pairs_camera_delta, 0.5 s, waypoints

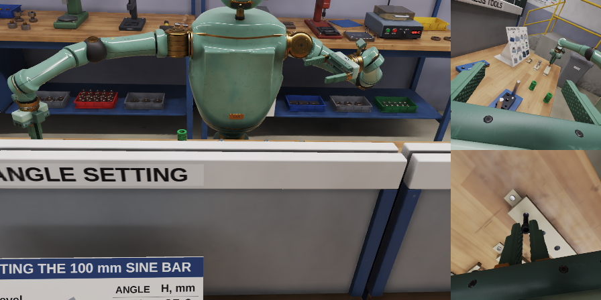R -663 -40 1401, -5 85 53, 43 -46 77, 11. L 302 -258 1295, -92 24 -31, -39 -61 69, 110. Base. Camera 806, 4 -85 -53

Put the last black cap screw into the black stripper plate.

R: position x=+83 y=-26 z=-19 rotation rx=+1.0 ry=-17.1 rz=-10.8 grip=-11 | L: position x=+0 y=+0 z=+0 | base forward=+0 left=+0 turn_left=+0.0
